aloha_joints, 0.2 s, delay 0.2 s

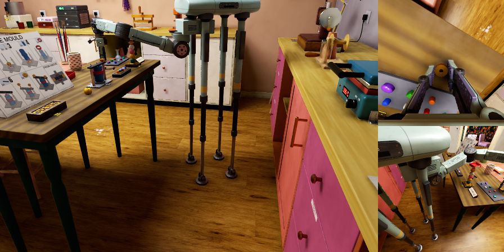R joints 0 109 95 69 70 93 -66, 725 -360 887, 0 0 -100, -4 -100 0, 26. Torso joints 571. Base. Camera 648 1724 1285, -24 -87 -43, -96 27 -1
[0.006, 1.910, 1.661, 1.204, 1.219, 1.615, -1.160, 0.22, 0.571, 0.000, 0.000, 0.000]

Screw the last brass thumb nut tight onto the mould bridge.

[-0.048, 1.985, 1.611, 1.204, 1.166, 1.683, -1.184, 0.01, 0.571, 0.000, 0.000, 0.000]
